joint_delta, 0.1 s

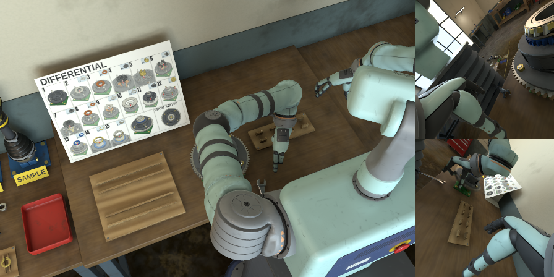R joints 46 81 -62 111 110 -42 -20, 421 -270 153, 0 1 -100, 50 87 1, 81, tips 13 -8 104, 18 86 105, 4 86 105. L joints 75 8 -86 70 149 -123 -84, 311 -21 97, -5 5 -100, 91 -41 -7, 52, tips 13 6 105, 14 -83 106, 5 -36 66. Torso joints 328. Base. Camera -170 375 1180, 49 -18 -85, -37 -93 -1

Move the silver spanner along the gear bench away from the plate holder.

R500500500500500500500499t500500501i500500500m500500500 L500500500500500500500508t500505498i499494498m500499496 B500500500
